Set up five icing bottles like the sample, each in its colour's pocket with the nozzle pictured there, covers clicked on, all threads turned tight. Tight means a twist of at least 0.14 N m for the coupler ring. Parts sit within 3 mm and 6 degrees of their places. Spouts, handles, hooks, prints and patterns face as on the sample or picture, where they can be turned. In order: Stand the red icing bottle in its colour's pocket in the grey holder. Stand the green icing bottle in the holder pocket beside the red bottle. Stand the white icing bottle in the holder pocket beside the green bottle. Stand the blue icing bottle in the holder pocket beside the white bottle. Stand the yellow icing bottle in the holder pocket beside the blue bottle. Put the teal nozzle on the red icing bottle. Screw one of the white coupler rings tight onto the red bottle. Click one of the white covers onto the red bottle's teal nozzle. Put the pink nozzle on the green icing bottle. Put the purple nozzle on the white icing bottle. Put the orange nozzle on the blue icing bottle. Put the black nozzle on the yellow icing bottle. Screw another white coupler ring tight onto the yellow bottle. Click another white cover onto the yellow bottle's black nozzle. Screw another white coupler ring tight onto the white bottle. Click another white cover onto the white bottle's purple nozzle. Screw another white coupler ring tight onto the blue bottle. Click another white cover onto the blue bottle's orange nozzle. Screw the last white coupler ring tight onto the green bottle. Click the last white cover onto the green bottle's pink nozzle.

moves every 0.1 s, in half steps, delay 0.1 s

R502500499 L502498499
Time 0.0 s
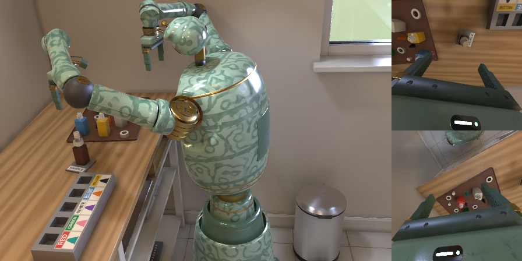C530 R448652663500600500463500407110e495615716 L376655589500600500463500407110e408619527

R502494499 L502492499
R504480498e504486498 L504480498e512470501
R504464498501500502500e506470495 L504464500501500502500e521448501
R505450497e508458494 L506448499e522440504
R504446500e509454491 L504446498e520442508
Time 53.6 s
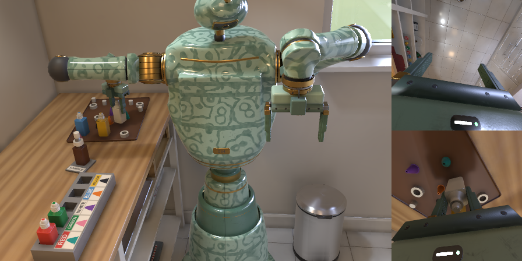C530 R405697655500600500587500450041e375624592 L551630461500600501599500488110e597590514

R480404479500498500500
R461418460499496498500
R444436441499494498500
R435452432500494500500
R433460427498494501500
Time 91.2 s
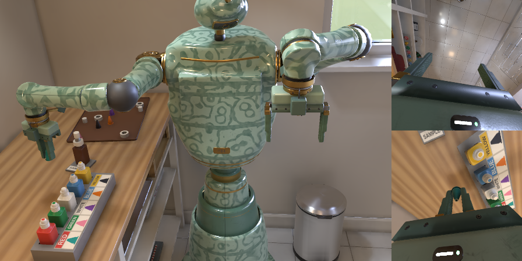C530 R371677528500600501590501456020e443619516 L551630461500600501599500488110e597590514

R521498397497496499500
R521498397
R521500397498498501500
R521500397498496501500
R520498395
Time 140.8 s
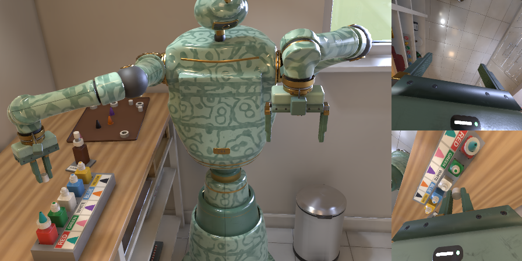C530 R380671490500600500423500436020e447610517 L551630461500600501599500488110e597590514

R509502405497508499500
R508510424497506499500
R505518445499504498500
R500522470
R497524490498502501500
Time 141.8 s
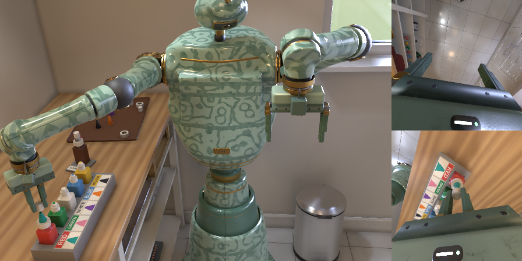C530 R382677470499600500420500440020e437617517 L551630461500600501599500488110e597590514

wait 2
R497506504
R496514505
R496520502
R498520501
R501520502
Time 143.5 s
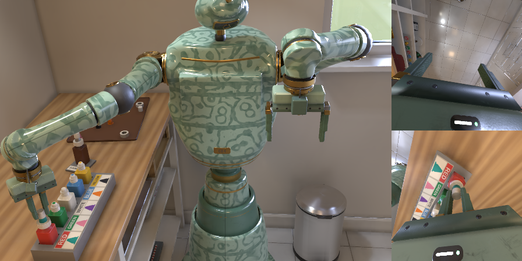C530 R381684471499600499420499440020e437622517 L551630461500600501599500488110e597590514

R498488501
R501486502
hold
hold
hold
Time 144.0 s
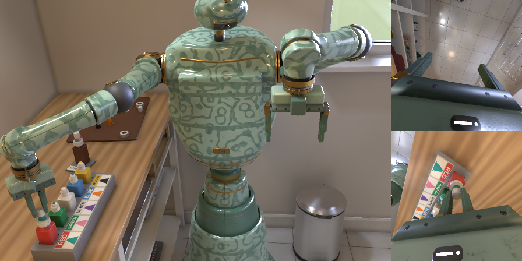C530 R381682471499600500420499440020e437621517 L551630461500600501599500488110e597590514

hold
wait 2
R500504500
R500508500
R501508502
R501502502499500498513
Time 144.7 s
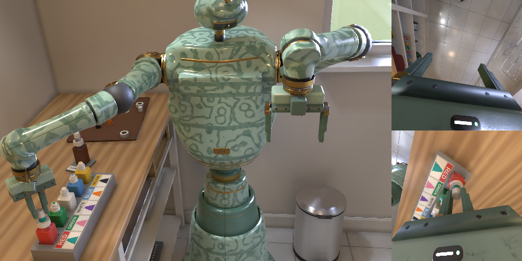C530 R381684471499600500420500440020e437621517 L551630461500600501599500488110e597590514

hold
R498500501500500500500
hold
hold
hold
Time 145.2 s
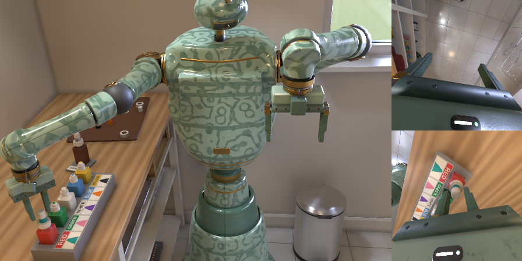C530 R381684471500600500420500440033e436621517 L551630461500600501599500488110e597590514

R501486502
R500470504
R499452516500502500500
R497442533500504500500e522456504
R495452555500508500500e531452504
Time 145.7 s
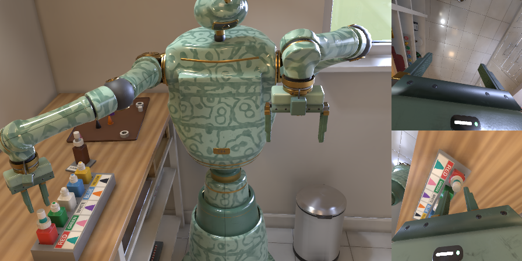C530 R381677473500600500419500441033e438618517 L551630461500600501599500488110e597590514

R491474574500510500500
R488490590500512500500
R487498600502512499504
R488502606503512501500
R487500608503514501500
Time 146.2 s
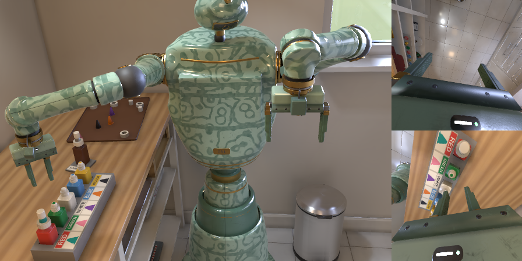C530 R378672495500600499414500449037e447609518 L551630461500600501599500488110e597590514

R487500608502514499500
R487502608502514499500
R486502607500514500500
R486504607500514500500
R487504608503514501500
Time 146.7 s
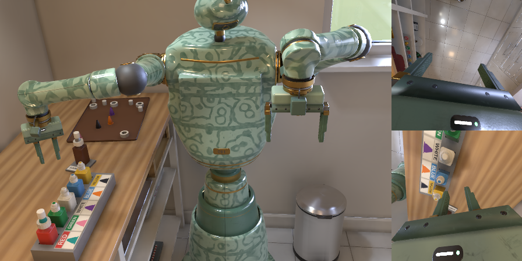C530 R375672524500600499408499461037e448608518 L551630461500600501599500488110e597590514

R487506608503514501500
R484506608502514499500
R484508608502514499500
R487510608503514501500
R488510606501514502500
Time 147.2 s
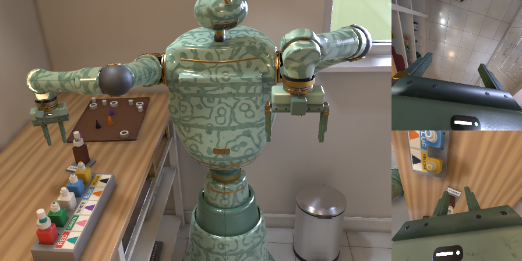C530 R372674553500600499404500473037e437608519 L551630461500600501599500488110e597590514

R488510606500514500500
R486512607502514499500
R486514607502514499500
R488514606501514502500
R488514606501514502500
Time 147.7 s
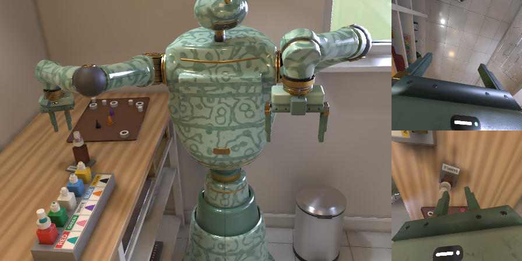C530 R369677582500600499401500486037e417610526 L551630461500600501599500488110e597590514

R489514605502514499500
R487516604502514499500
R487516604501514502500
R488518603501514502500
R489522600500514500500
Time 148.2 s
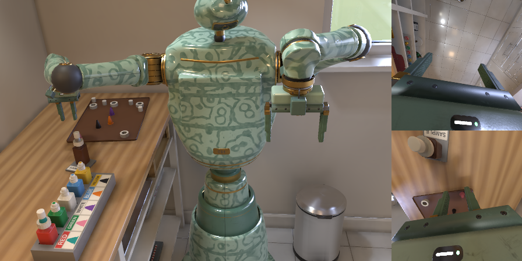C530 R366681610500600499400500500037e396614543 L551630461500600501599500488110e597590514

R489540587500512500500
R490560571501508502500
R494574544503506501500
R497578520
R500560504
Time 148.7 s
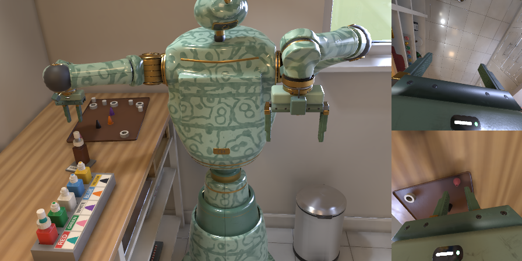C530 R364699630500600500400500508037e382622563 L551630461500600501599500488110e597590514

R500536500
R499518498
hold
R500500500
hold
hold
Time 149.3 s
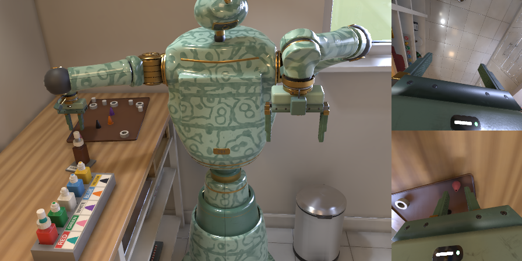C530 R364704630500600500400500508037e381624563 L551630461500600501599500488110e597590514

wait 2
R502512499
R502526499
R502536499
R500542500
R500536500
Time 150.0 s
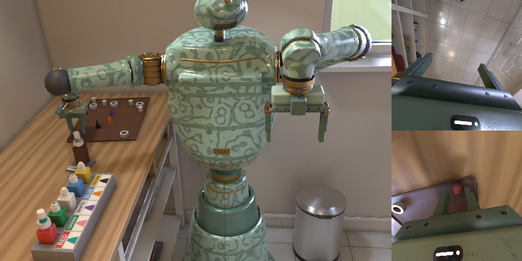C530 R365710629500600500400500508037e381625564 L551630461500600501599500488110e597590514

R501522502
R500510500
R500504500
hold
hold
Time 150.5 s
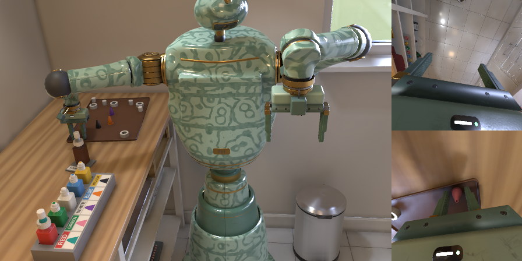C530 R365715629500600500400500508037e380627566 L551630461500600501599500488110e597590514

R500498500500500500480
hold
hold
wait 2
R501500502498500501496
hold
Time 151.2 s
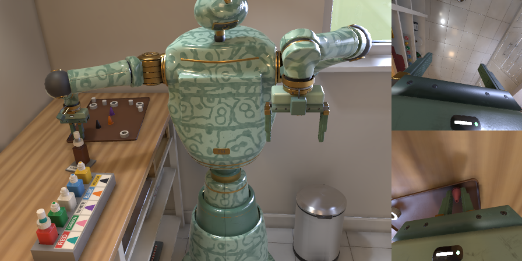C530 R364715629500600500400500508020e380627566 L551630461500600501599500488110e597590514

hold
hold
R500486500
R502468499
R503442492
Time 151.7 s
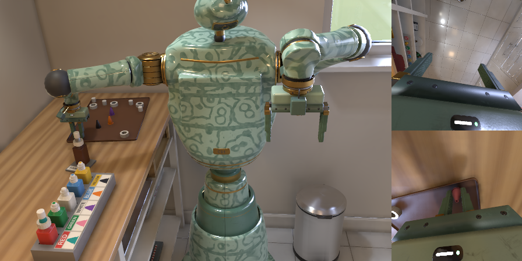C530 R364713629499600499400500508020e380627566 L551630461500600501599500488110e597590514

R502420483e518476461
R505412461
R510416441
R513428421499502498500
R512440410
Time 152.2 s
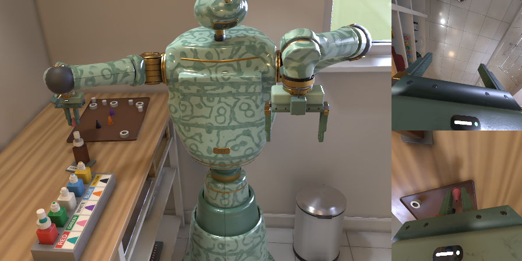C530 R366692619499600500400499509020e386619554 L551630461500600501599500488110e597590514

R514446405
R514448405500502500500
R514452402
R515458400
R516466397499502498500
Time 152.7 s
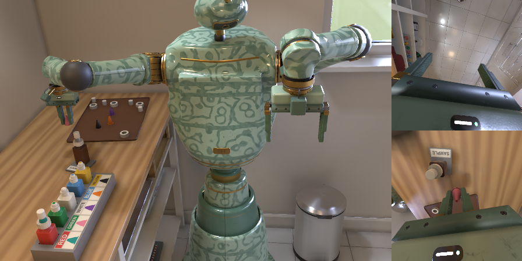C530 R369678593499600500401499510020e406609534 L551630461500600501599500488110e597590514

R515472395e586482457
R516482392e584492463
R516490392
R517496394
R518502391497502499500
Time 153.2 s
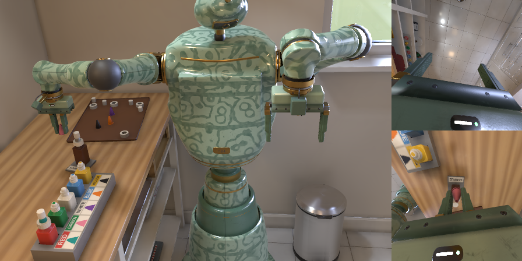C530 R373673561500600500401499511020e434605521 L551630461500600501599500488110e597590514

R519506393
R517508394
R517508394
R516508392500502500500
R516508392
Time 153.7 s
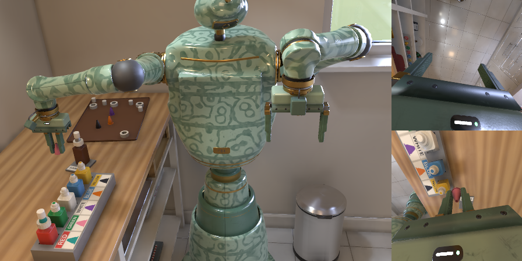C530 R378675531500600501401500513020e448606519 L551630461500600501599500488110e597590514

R517508394497502499500
R517510394
R515510395
R516508397
R515508404498502501500
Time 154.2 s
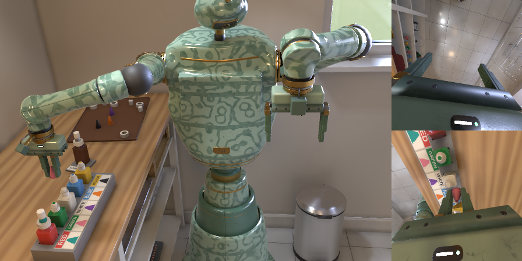C530 R381677505500600500401500514020e452608518 L551630461500600501599500488110e597590514

R511514422
R507520444
R502524470
R499526489499500498500
R499518498
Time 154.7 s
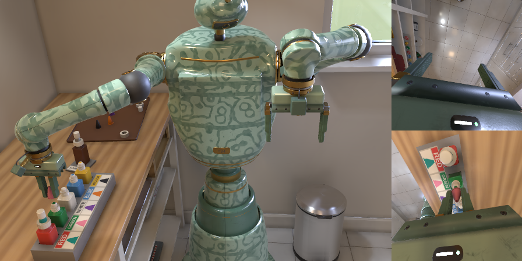C530 R384683488500600500401500514020e449614517 L551630461500600501599500488110e597590514

hold
hold
R501500502
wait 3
R502504499
R504510498
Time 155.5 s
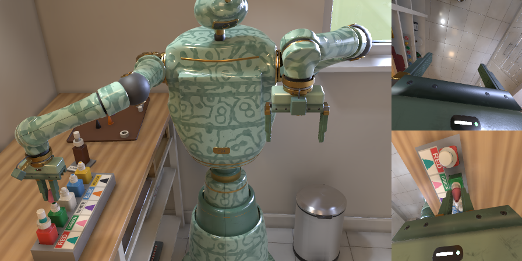C530 R384684488500600500401500514020e449614516 L551630461500600501599500488110e597590514

R502516499
R500516500
R500514500
R500512500
R501508502
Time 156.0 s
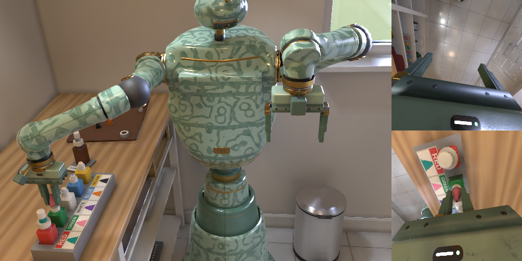C530 R384688488500600500401500514020e449617516 L551630461500600501599500488110e597590514

R501504502500500500513
hold
hold
hold
hold
hold
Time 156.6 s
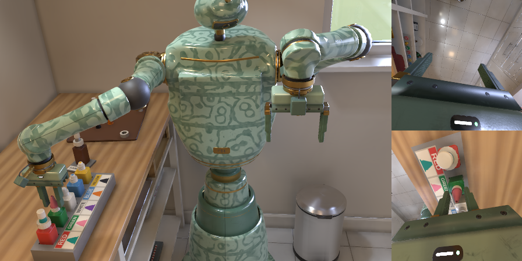C530 R384689488500600500401500514033e449618516 L551630461500600501599500488110e597590514

R498484501
R499468503
R499446507
R497430520
R491436543
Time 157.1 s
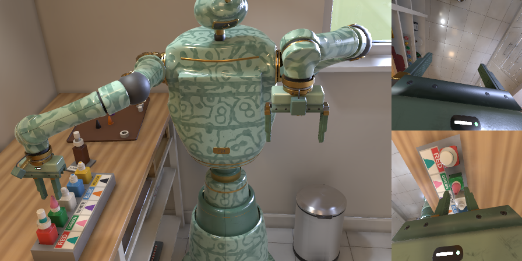C530 R384681489500600500401500514033e450614517 L551630461500600501599500488110e597590514

R486452564
R482476582e505470509
R478494593501498502500e498482505
R478502600e495492503
R475504603e485498501
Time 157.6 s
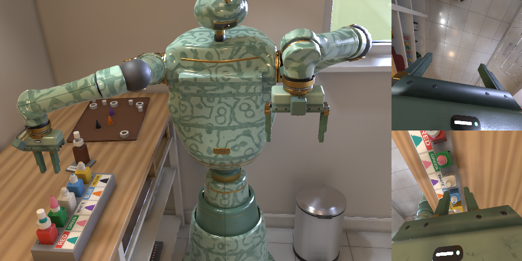C530 R380673509500600500401500514033e451605519 L551630461500600501599500488110e597590514

R474504606
R477506607500500500504
R476504605
R476504605502498499500
R476506605
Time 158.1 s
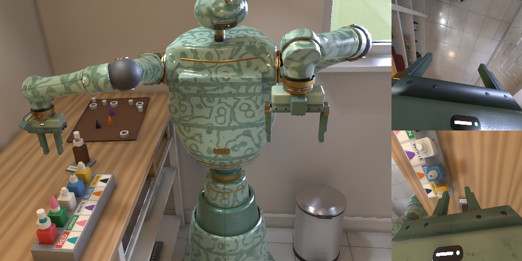C530 R373674540500600499401500513037e441605520 L551630461500600501599500488110e597590514

R476506605
R477506607501500502500
R481506607
R486508607
R488510606503498501500
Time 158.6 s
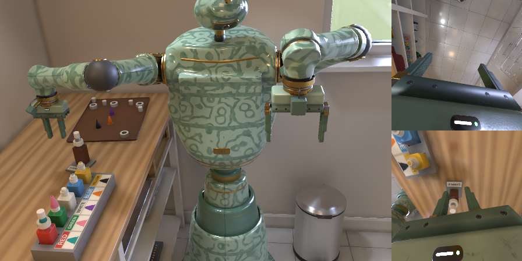C530 R368676566500600499401500512037e427606523 L551630461500600501599500488110e597590514

R490510607
R495512607
R500514608
R502514607
R505516605500498500500
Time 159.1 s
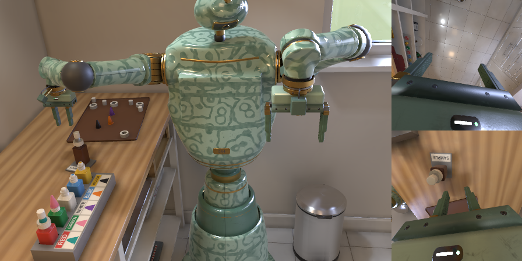C530 R367679595500600500401500511037e407609534 L551630461500600501599500488110e597590514

R510518605
R514518605
R518520603
R521520602
R524522602e449534583
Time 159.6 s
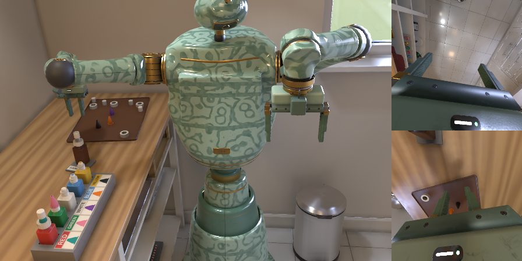C530 R372685627500600499401500510037e385615557 L551630461500600501599500488110e597590514

R529524602503498501500e457534586
R529524600
R531524599
R531524599500500500500
R531524599
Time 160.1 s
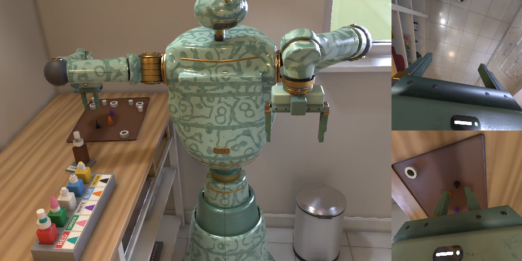C530 R380691651500600500400500509037e377621577 L551630461500600501599500488110e597590514

R531524599
R530524597
R528524592501498502500
R524528576
R517532554
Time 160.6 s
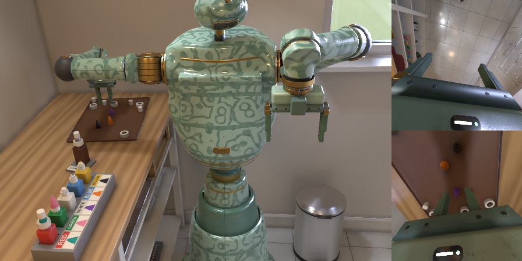C530 R388698677500600499400500508037e376629605 L551630461500600501599500488110e597590514

R507532530
R501526511
R499516503
R500506500
R500502500
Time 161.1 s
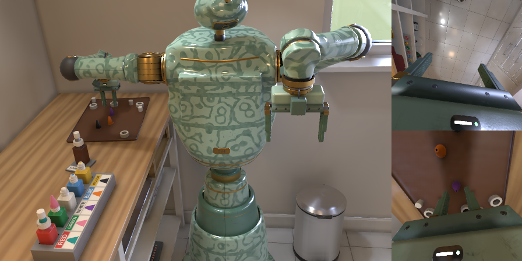C530 R390704683500600499400500508037e378632614 L551630461500600501599500488110e597590514

hold
hold
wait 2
R502510499
R502522499
R500534500
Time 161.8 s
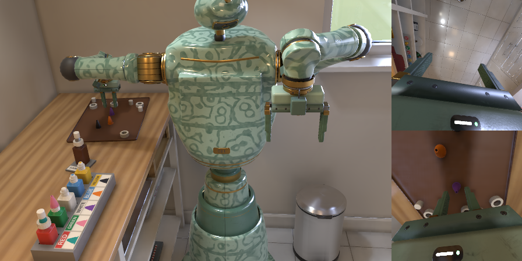C530 R390706683500600499400500508037e378632614 L551630461500600501599500488110e597590514

R500538500
R500532500
R500522500
R500512500
hold
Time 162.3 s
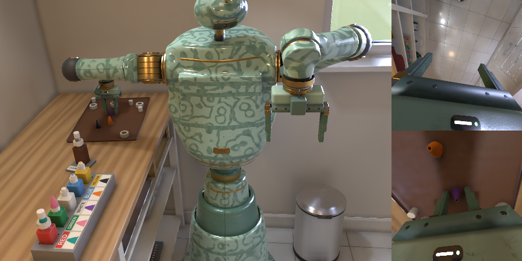C530 R390714683500600499400500508037e379634616 L551630461500600501599500488110e597590514

hold
R500498500500500500479
hold
hold
R501500502
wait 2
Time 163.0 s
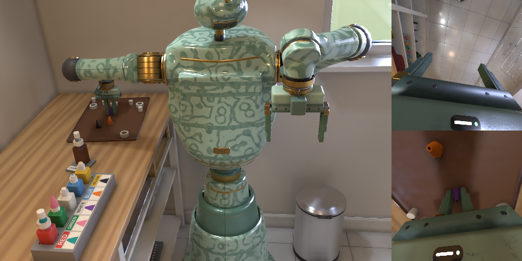C530 R390714683500600499400500508020e379634616 L551630461500600501599500488110e597590514

hold
hold
hold
R499500498
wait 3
R500486500
R501470497
